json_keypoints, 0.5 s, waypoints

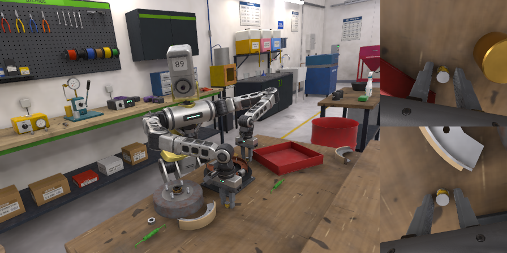R 573 -104 17, 0 0 -100, -94 -34 0, 31. L 305 206 18, 0 0 -100, -95 -32 0, 31. Base. Camera 1226 -518 567, -88 39 -28, 43 90 -10
{"right": {"points": [572.7, -104.2, 137.0, 596.8, -95.7, 17.0, 548.9, -112.8, 17.0]}, "left": {"points": [304.6, 206.0, 138.4, 280.7, 197.5, 18.4, 328.7, 214.0, 18.4]}, "base": [0.0, 0.0, 0.000]}

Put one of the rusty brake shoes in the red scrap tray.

{"right": {"points": [581.2, -130.8, 187.0, 606.2, -122.6, 67.2, 558.2, -139.3, 66.8]}, "left": {"points": [314.0, 179.5, 198.4, 291.5, 167.4, 78.4, 336.7, 190.8, 78.4]}, "base": [-0.6, 0.0, 0.000]}
